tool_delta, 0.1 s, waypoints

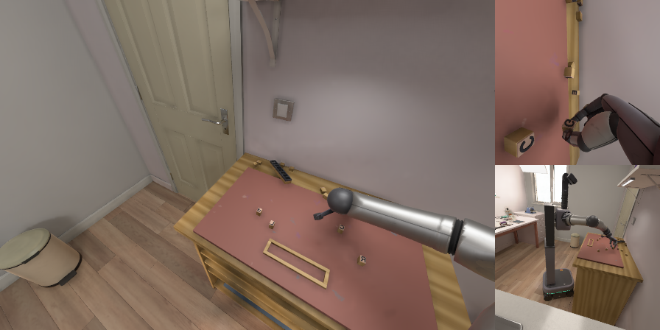R 363 523 364, 56 82 -14, 25 0 97, 6, tips 13 25 104, 13 51 105, 5 37 56, -9 35 50. Base. Head 0 40. Camera 1442, 0 64 76, 100 0 0

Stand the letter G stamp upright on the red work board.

R506493479500525500494t500502500i500497499m500500502r500500502 B500500500 E500500
